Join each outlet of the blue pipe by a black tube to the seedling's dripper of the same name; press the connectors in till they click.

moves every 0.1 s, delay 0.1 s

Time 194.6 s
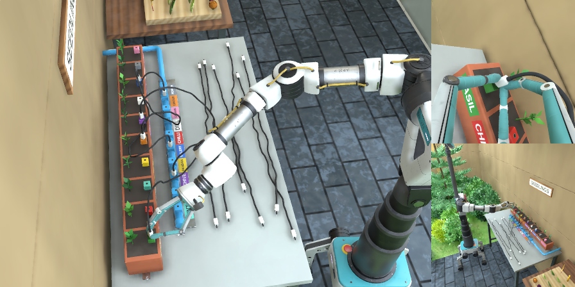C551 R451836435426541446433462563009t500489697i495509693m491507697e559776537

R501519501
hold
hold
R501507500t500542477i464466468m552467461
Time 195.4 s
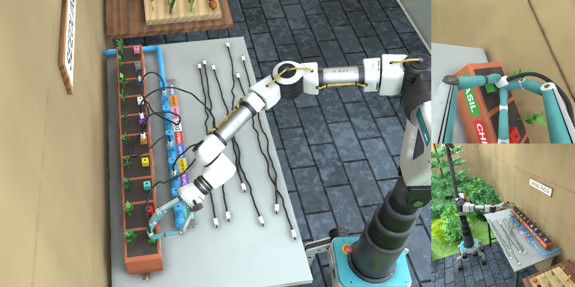C551 R451837434427543447432462563010t500489696i494510693m490507698e559775537

Rt500533485i476474481m542476475
Rt500533485i477474482m541477476
Rt500532485m540478476
Ri478475483m540478477
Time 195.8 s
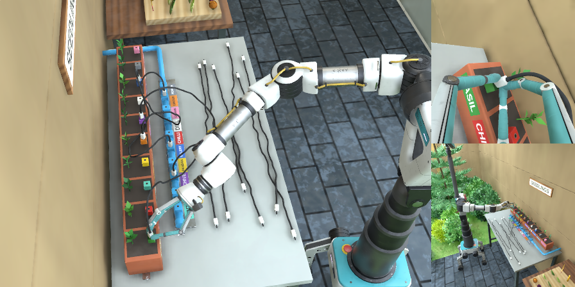C551 R451836435427543447432462563010t500489697i494509693m490506698e559775537

Rt500524490i482483488m531483484
Rt500509497i494493497m511494496
Rt500499500i501500500m500501500
Ri501501500m500501500
Rt500499499i502501500m500501499
Ri503500500m500501499
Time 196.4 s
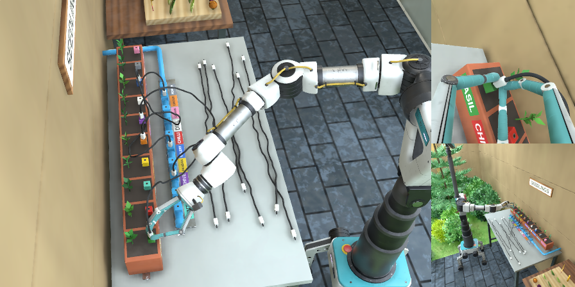C551 R451836434427543447432462563015t500486697i495511693m487507699e559774538

Rt500494501i509502502m497503500
Rt500490502i516504504m495504501
Rt500492502i520505505m495503501
Rt500498501i520503505
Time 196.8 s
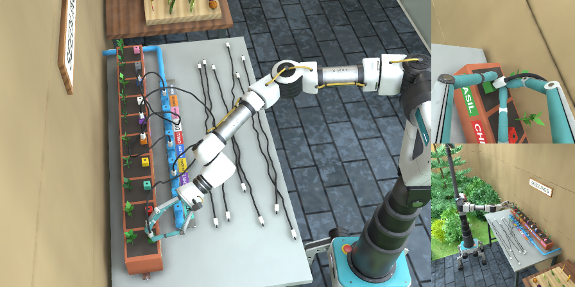C551 R451836434427543447432462563020t500481698i500513694m485509698e559774538

R503499499499501500500i519498504m498501501
R502498499494504496500i516497503
R503498500488507492500i512497501
R502498500484509489500
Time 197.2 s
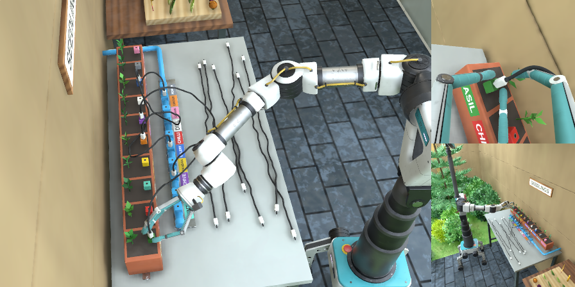C551 R451836435426543447433464565036t500477699i523513700m480512700e559776538

R503498501484509489500i505499500
R505496502489506492500t500499500i502500500
R509493504i500501500
R514488508i499501500
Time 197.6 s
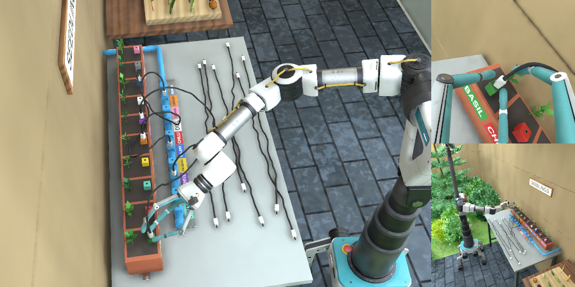C551 R451835435427543447436484575038t500477699i528510700m480512700e560780540

R519484512t500502501i497501500m503498500
R525477516501500499500t500504501i493499500
R529471518502500497500i493498499
R531464520504500495500t500505499i492497498m506496499e505470533
